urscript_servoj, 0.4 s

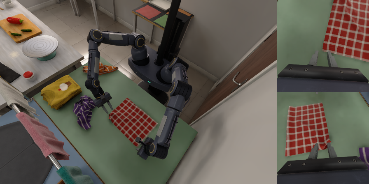R joints 13 64 39 74 -26 45 -61, 589 17 873, 6 60 -80, 99 -11 -1, 30. L joints 15 58 -13 48 16 72 -111, 629 334 864, 7 -39 -92, -99 -11 -2, 30. Torso joints 496. Base. Camera 773 366 1747, -43 -29 -86, -65 75 7
servoj([0.2201, 1.1182, 0.6881, 1.2934, -0.4564, 0.7925, -1.0607]) # right
rq_move(185) # right
servoj([0.2532, 1.0102, -0.2329, 0.8449, 0.2822, 1.2640, -1.9288]) # left
rq_move(185) # left
set_torso([0.496])
set_base([0.000, 0.000, 0.0000])

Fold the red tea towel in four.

servoj([0.0072, 0.9412, 0.4889, 1.5754, -0.4799, 0.4967, -0.6205]) # right
rq_move(176) # right
servoj([0.2011, 0.9419, -0.2914, 0.9781, 0.2951, 1.1326, -1.7198]) # left
rq_move(175) # left
set_base([0.000, 0.000, -0.0001])
